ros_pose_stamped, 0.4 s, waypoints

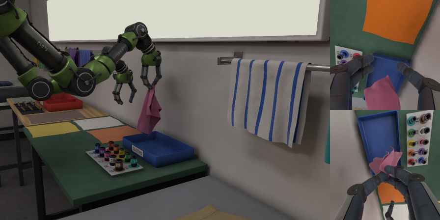R 694 -46 307, 0 0 -100, -100 5 0, 0, tips 0 -3 146, 12 8 147, -12 6 147. L 659 153 212, 0 -2 -100, 99 16 0, 44, tips 0 31 145, 12 -29 146, -12 -30 147. Base. Camera 28 -1207 487, 52 83 -21, 85 -53 0
right_pose: {position: {x: 0.6945, y: -0.0461, z: 0.3072}, orientation: {x: -0.689, y: 0.725, z: 0.000, w: 0.002}}
right_gripper: {position: 0.0000}
right_thumb: {thumb_x: 0.0000, thumb_y: -0.0033, thumb_z: 0.1457}
right_index: {index_x: 0.0115, index_y: 0.0075, index_z: 0.1468}
right_middle: {middle_x: -0.0115, middle_y: 0.0065, middle_z: 0.1468}
left_pose: {position: {x: 0.6585, y: 0.1528, z: 0.2118}, orientation: {x: 0.649, y: 0.761, z: -0.006, w: 0.007}}
left_gripper: {position: 0.0438}
left_thumb: {thumb_x: 0.0000, thumb_y: 0.0313, thumb_z: 0.1452}
left_index: {index_x: 0.0115, index_y: -0.0294, index_z: 0.1465}
left_middle: {middle_x: -0.0115, middle_y: -0.0298, middle_z: 0.1468}
base: {forward: 0.0000, left: 0.0000, turn_left: 0.000}

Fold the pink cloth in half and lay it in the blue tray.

right_pose: {position: {x: 0.6947, y: -0.0497, z: 0.3074}, orientation: {x: -0.632, y: 0.775, z: 0.000, w: 0.002}}
right_thumb: {thumb_x: 0.0000, thumb_y: 0.0224, thumb_z: 0.1293}
right_index: {index_x: 0.0115, index_y: -0.0130, index_z: 0.1363}
right_middle: {middle_x: -0.0115, middle_y: -0.0145, middle_z: 0.1363}
left_pose: {position: {x: 0.6528, y: 0.1373, z: 0.2071}, orientation: {x: 0.608, y: 0.792, z: -0.039, w: 0.052}}
left_gripper: {position: 0.0456}
left_thumb: {thumb_x: 0.0000, thumb_y: 0.0321, thumb_z: 0.1452}
left_index: {index_x: 0.0115, index_y: -0.0301, index_z: 0.1464}
left_middle: {middle_x: -0.0115, middle_y: -0.0307, middle_z: 0.1468}
base: {forward: 0.0000, left: -0.0001, turn_left: 0.000}
